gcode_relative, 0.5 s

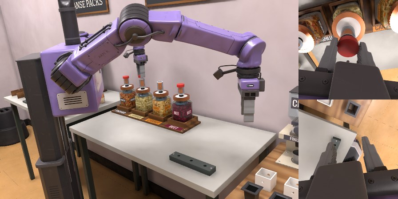R 616 -360 263, 0 0 -100, -28 -96 0, 51. L 330 469 246, 0 0 -100, 28 -96 0, 40. Base. Camera 263 -1122 593, 6 95 -30, 99 -9 -9

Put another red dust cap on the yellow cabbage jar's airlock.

T2 G91 G1 X0.5 Y0.0 Z-16.2 A0.0 B0.0 C0.0 S31.8
